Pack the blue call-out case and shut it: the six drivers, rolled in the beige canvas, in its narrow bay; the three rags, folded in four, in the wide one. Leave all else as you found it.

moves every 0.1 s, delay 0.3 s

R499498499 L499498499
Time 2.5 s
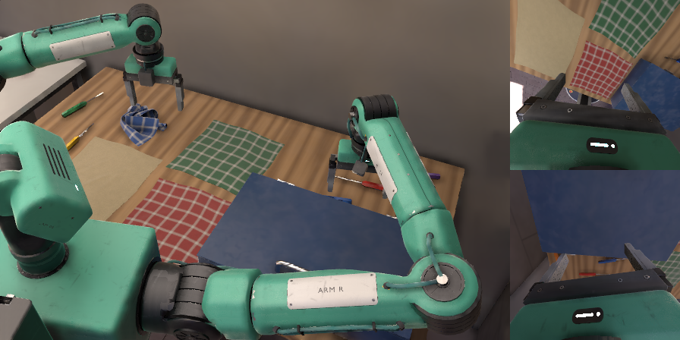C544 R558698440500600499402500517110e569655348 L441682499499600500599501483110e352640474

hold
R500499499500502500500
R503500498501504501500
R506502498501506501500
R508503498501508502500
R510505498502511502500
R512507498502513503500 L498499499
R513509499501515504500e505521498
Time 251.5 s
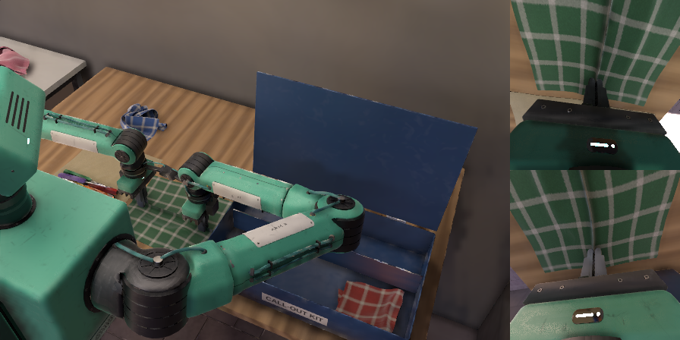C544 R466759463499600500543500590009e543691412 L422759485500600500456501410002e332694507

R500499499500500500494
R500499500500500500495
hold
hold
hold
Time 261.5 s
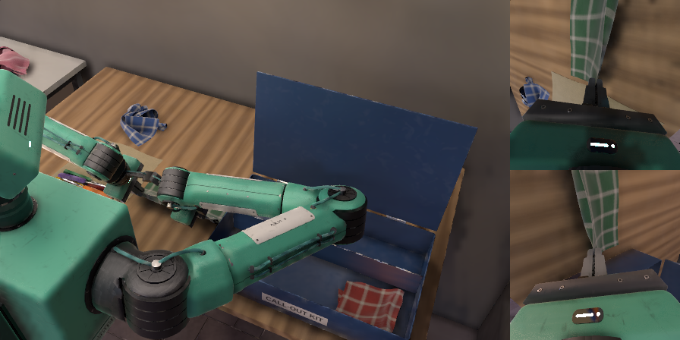C544 R466746464519589541539455580002e543686413 L422746485520589541461546420002e330691508

R494510487506500497500 L494510486506500497500
R495508489505500498500 L495508489505500498500
R496506491504500499500 L496506491504500499500
R497505493502500499500 L497504493503500499500
R498502496501500499500
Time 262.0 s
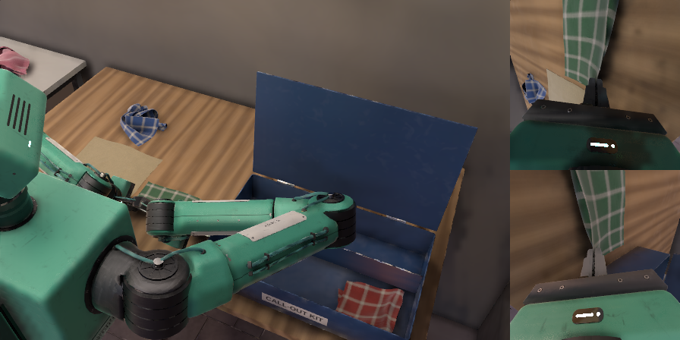C544 R463753456525582552535442574002e540693416 L418753478525582552465558426002e332699506

hold
hold
hold
R500498500500500500518 L500499499500500500518
hold
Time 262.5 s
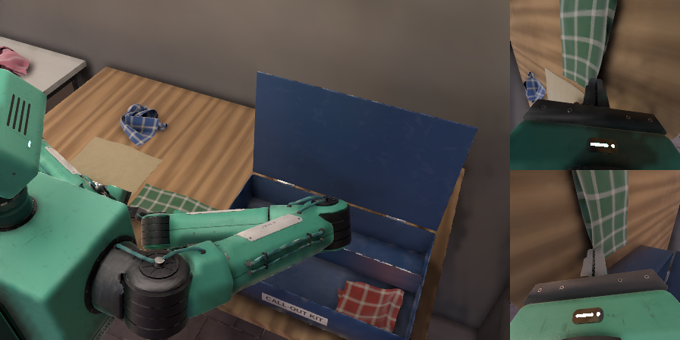C544 R461756454526579555534439571002e538697416 L417756475527579555466561429002e333702505

hold
hold
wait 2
R499498497498500501500 L499498498498500501500
R498497495496500502503 L498497496496500502503
R498496494493500503500 L498496495493500503500
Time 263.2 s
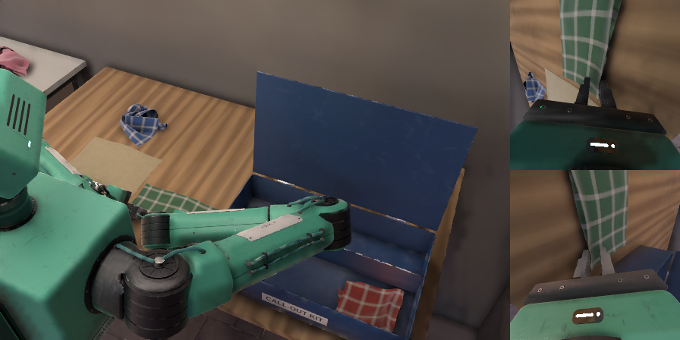C544 R462756454526579555534439571020e538697416 L417756475527579555466561429020e333702505

R497495493490500504500 L497495493491500504500
R496493492488500506500 L496493492488500505500
R497490492486500506503 L496491492486500506503
R498484494485500507500 L497485494486500507500
R499478497486500507500 L499479497486500506500
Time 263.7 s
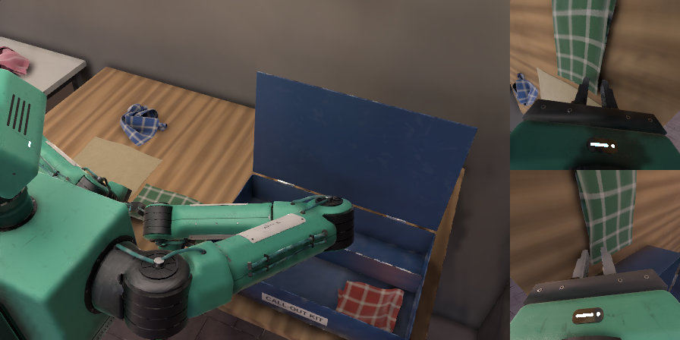C544 R460754451522587545537450578023e539695415 L416754473522587545462550422023e332700506

R500476499486501506500 L500475498486499506500
R500478501487503506504 L500476498487498505504e499483504
R502484506491508505500e502489500 L500483498491493502500
R504490510494512504500 L501490498495488499500
R505494512496515503500 L501494498498486498500
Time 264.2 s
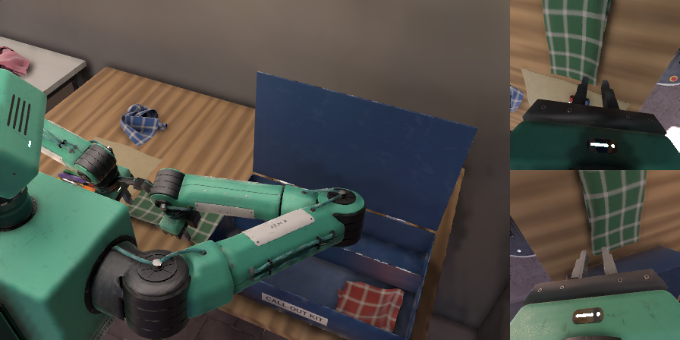C544 R460745450510597520543478588030e543687413 L415745471510597521458523412030e330693507

R505495513496516502504 L501495498499485497504
R505495513497516502500 L501495497500484497500
R505495513497515502500 L501495498500484497500
R505496512497515502500 L501495498499485497500
R505495513497516502504 L501495498499485497504
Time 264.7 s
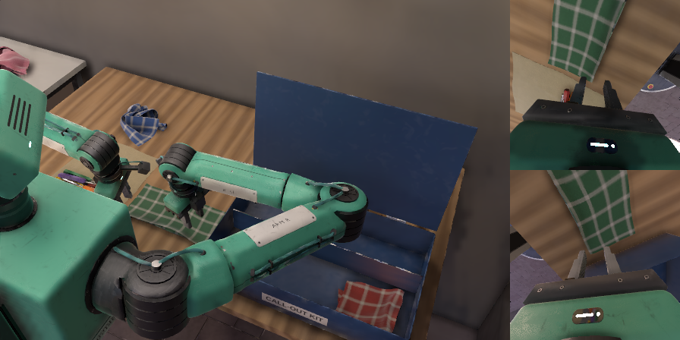C544 R462741456506600507565490576034e543684413 L415741470508598516481517403034e331691508

R505495513497516502500 L501495497500485497500
R505495513496515502500 L501495497500485497500
R505495513497515502500 L501495498499485497500
R505495513497516503504 L501495498499484497504
R504495513497516503500 L501495498499484497500
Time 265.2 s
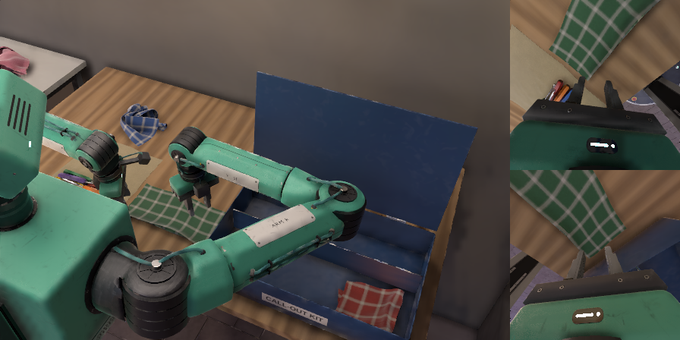C544 R466739463503600500584497553038e542684415 L416739469509598517511516402038e332693508

R504495513497515502500 L501495498499485497500
R504495513497515502500 L501496498499485497500
R502495513496516502505 L503496497500485497505e507502500
R495497512496516501500 L510497496500485497500e514495503
R487499512496515499503 L516498495499485497503e518491505
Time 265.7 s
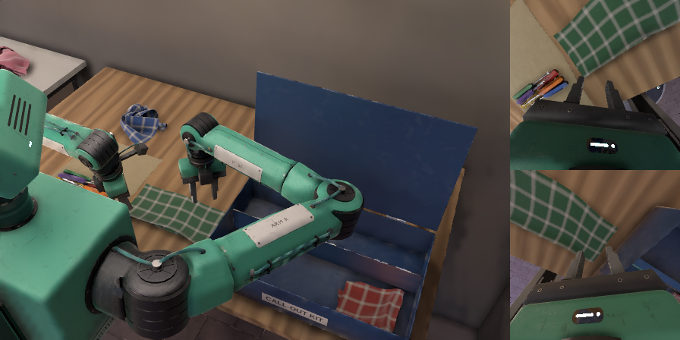C544 R468737471498600493596504527042e541685416 L417737469509598518540513409042e334695508

R483499511496515499500 L519499496499484496500e520497503
R482499511496515499503 L519500496499484496504
R482499511496516499500 L519500495499485496500
R482500511496516499503 L520499495500485496503e522501500
R482500511497515499500 L519500495500485497500e523498500
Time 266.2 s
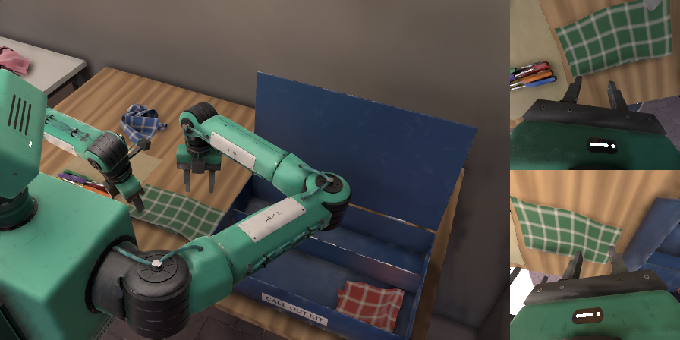C544 R464736478494599486600506497053e536686423 L424737467510598519566508425054e342693509

R483500511497515499500 L519499495499485497500e520496501
R485499509497513499500 L517499496499487496500e515499500
R487499508497511499504 L514499497500490497503e514503498
R489499506498509499500 L510500497500492498500e510501499
R492499504498506500500 L508499497500494498500e506496501
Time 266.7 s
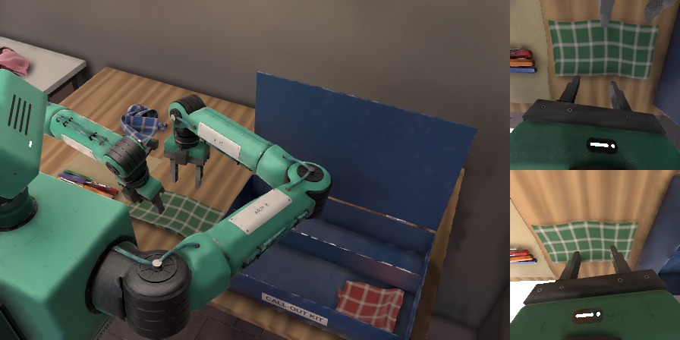C544 R454737485491598480595502468056e527687431 L435737465510597521584503447057e355694509

R497498501499503500500 Le502496501
R499498499 L501498499500499500500
hold
hold
R499506500 L500506500
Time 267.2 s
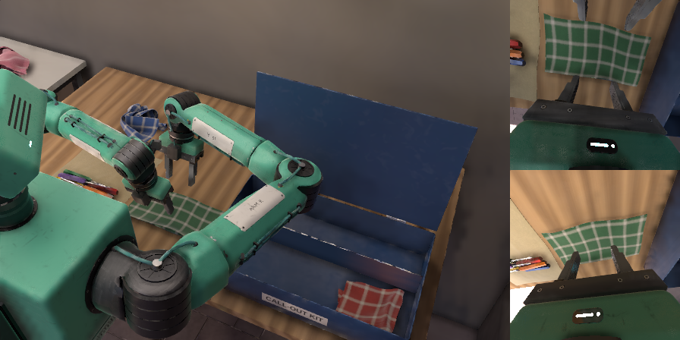C544 R450737488489597478590500457060e523687435 L439737464511597522590500456060e360692508

R499514500500499500500 L501513501500499500500
R500520499 L501520502
R500524499501499500497 L502524502500499500500
R499526499501498500497 L502526502500499500500
R499525500 L502525502501499500500
